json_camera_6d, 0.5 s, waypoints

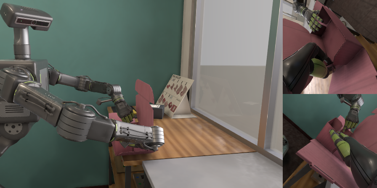R -31 268 1008, -13 86 49, -36 -50 79, 30, tips 56 104 74, 27 144 97, 4 153 102, -18 145 97, -40 124 83. L -71 178 1266, 35 90 25, -25 -17 95, 0, tips 16 -35 125, 17 -52 126, 6 -45 62, -10 -43 55, -22 -42 50. Base. Camera 444, 2 -98 -17
{"right": {"position": [-0.031, 0.268, 1.008], "rotation": [-0.924, 0.071, -0.376, -0.359, -0.500, 0.788], "gripper": 0.030, "thumb": [0.056, 0.104, 0.074], "index": [0.027, 0.144, 0.097], "middle": [0.004, 0.153, 0.102], "ring": [-0.018, 0.145, 0.097], "little": [-0.040, 0.124, 0.083]}, "left": {"position": [-0.071, 0.178, 1.266], "rotation": [-0.901, 0.399, -0.170, -0.253, -0.166, 0.953], "gripper": 0.000, "thumb": [0.016, -0.035, 0.125], "index": [0.017, -0.052, 0.126], "middle": [0.006, -0.045, 0.062], "ring": [-0.010, -0.043, 0.055], "little": [-0.022, -0.042, 0.050]}, "base": [0.000, 0.000, 0.000]}

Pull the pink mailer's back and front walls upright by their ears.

{"right": {"position": [-0.033, 0.275, 1.007], "rotation": [-0.924, 0.054, -0.378, -0.356, -0.483, 0.800], "gripper": 0.028, "thumb": [0.053, 0.105, 0.074], "index": [0.028, 0.143, 0.098], "middle": [0.004, 0.153, 0.102], "ring": [-0.018, 0.144, 0.098], "little": [-0.040, 0.119, 0.089]}, "left": {"position": [-0.070, 0.178, 1.266], "rotation": [-0.903, 0.396, -0.168, -0.252, -0.169, 0.953], "gripper": 0.014, "thumb": [0.016, -0.026, 0.124], "index": [0.015, -0.067, 0.125], "middle": [0.007, -0.043, 0.070], "ring": [-0.010, -0.040, 0.065], "little": [-0.021, -0.039, 0.058]}, "base": [0.000, 0.000, 0.000]}
